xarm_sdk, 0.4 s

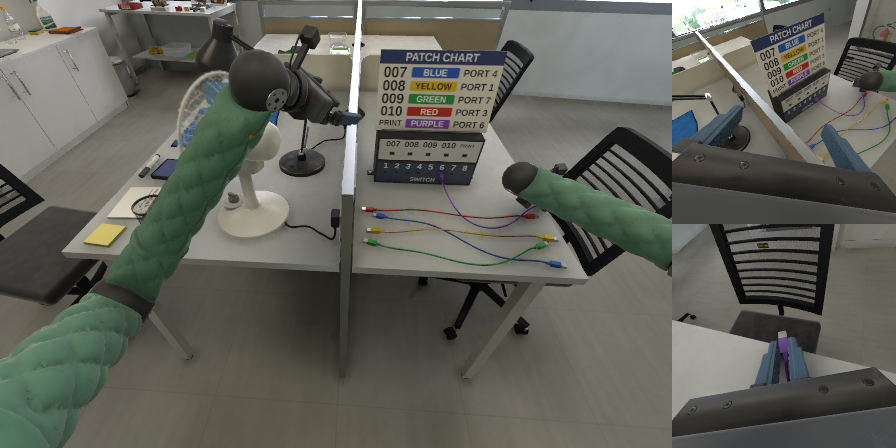R 850 -671 17, 26 -72 -64, -94 -33 -1, 13. L 774 -32 375, 72 -56 -41, -70 -62 -36, 110. Base. Camera 145 -8 627, 72 -3 -69, -4 -100 0
right.set_servo_cartesian([850.2, -670.7, 16.9, -179.5, -50.2, -70.9])
right.set_gripper_position(99)
left.set_servo_cartesian([773.7, -32.1, 375.4, -139.2, -56.8, -84.0])
left.set_gripper_position(850)
base.move(0.0, 0.0, 0.0)

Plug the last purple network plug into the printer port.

right.set_servo_cartesian([849.6, -667.5, 43.2, -180.3, -50.0, -69.2])
right.set_gripper_position(0)
left.set_servo_cartesian([774.4, -32.2, 374.8, -139.2, -56.9, -84.0])
